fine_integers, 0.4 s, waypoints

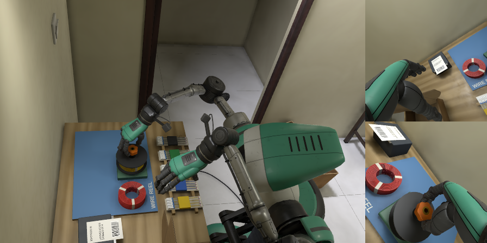R 548 -313 124, 0 0 -100, 95 30 0, 33, tips 3 21 123, 25 67 125, 9 71 125, -10 42 56, -22 40 51. L 472 -13 318, 0 0 -100, -100 0 0, 96, tips 15 12 123, 21 -106 124, 4 -106 125, -13 -107 122, -28 -104 102. Base. Camera 741 539 1154, -29 -66 -69, -95 27 15
54774,-31253,12418,18556,25326,-36,3293,271,2101,12327,2508,6716,12539,940,7073,12494,-1007,4167,5606,-2202,4042,5120,47211,-1271,31811,22212,-22202,8,9600,1506,1200,12308,2108,-10566,12423,398,-10620,12530,-1253,-10689,12155,-2814,-10438,10221,0,0,0

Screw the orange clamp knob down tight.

54760,-31395,12258,18684,25228,-68,4659,600,1363,12354,2476,7694,12516,882,8068,12490,-1012,4049,5813,-2115,4039,5353,47285,-1303,31776,22214,-22205,5,9600,1506,1200,12308,2108,-10566,12423,398,-10620,12530,-1253,-10689,12155,-2814,-10438,10221,-56,18,2
